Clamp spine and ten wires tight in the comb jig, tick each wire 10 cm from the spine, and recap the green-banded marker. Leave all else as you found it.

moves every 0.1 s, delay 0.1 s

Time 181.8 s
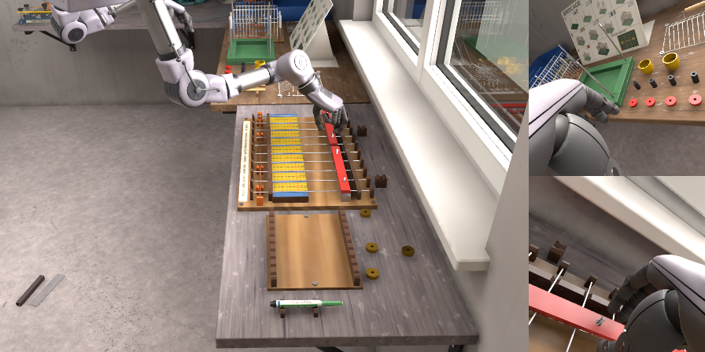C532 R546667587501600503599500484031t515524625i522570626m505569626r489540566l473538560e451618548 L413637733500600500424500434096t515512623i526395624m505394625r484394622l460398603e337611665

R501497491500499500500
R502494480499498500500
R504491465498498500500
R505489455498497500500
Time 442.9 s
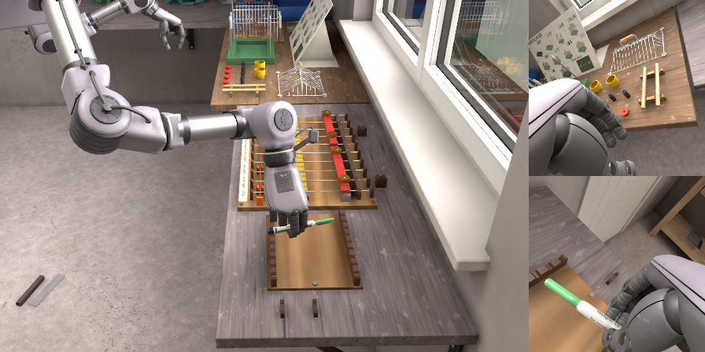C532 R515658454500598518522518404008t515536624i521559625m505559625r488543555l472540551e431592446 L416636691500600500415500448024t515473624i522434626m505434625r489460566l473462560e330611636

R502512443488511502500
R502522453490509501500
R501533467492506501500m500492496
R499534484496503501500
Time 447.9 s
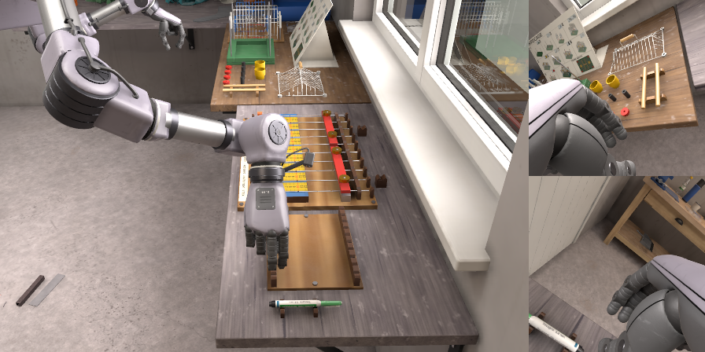C532 R506652428500600500504500400027t515526624i522568625m505568625r489540566l473538559e431572431 L416636691500600500415500448024t515473624i522434626m505434625r489460566l473462560e330611636

hold
hold
hold
hold
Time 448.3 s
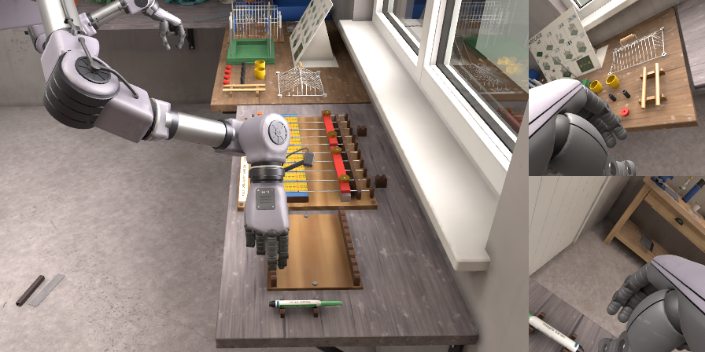C532 R506652428500600500504500400027t515526624i522568625m505568625r489540566l473538559e431572431 L416636691500600500415500448024t515473624i522434626m505434625r489460566l473462560e330611636

done
